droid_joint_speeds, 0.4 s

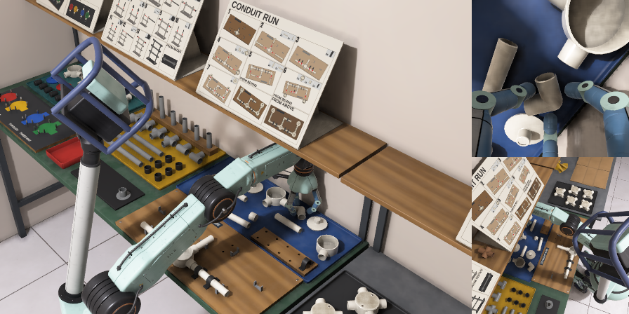R joints -18 41 36 -4 90 -4, 631 192 29, 0 1 -100, 93 38 0, 42, tips 0 -29 146, 25 14 147, -26 15 147. Torso joints 17. Base. Camera -88 -1115 1294, 29 76 -58, 93 -36 0

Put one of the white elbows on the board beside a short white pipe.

[0.00, 0.00, -0.01, 0.00, 0.00, 0.00, 0.91, 0.000, 0.035, -0.004, -0.034, -0.019, -0.005, 0.033, -0.020, -0.005, 0.000, 0.000, 0.000, 0.000]
